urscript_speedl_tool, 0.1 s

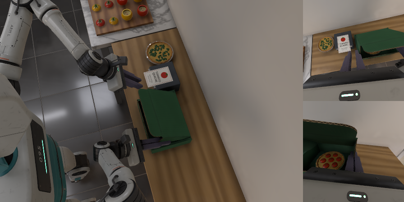R 60 1019 254, 89 37 25, 25 3 -97, 2. L -52 939 467, 55 83 13, 22 1 -98, 16. Base. Camera 1962, 0 92 38, 100 0 0

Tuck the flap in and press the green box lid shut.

speedl(in_tool([0.000, 0.000, 0.000, 0.00, 0.00, 0.00]), a=5) # right
rq_move(255) # right
speedl(in_tool([0.108, -0.015, -0.053, -0.18, -0.17, 0.63]), a=5) # left
rq_move(223) # left
set_base([0.000, 0.000, 0.00])
